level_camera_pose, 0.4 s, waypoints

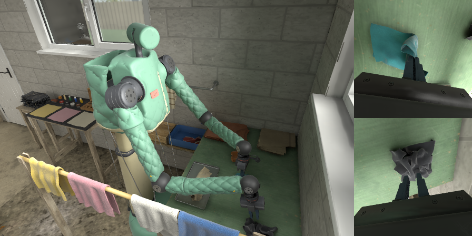R 340 1038 677, 19 97 -16, 90 -24 -37, 19. L 357 1069 972, 1 98 -19, -47 -16 -87, 3. Base. Camera 1974, -3 53 85, 100 6 0
R585759419519597484590476463019 L589767493501598481453484413003 B500500500

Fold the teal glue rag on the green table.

R585760419519597484590476463019 L589767493501598481453484413004
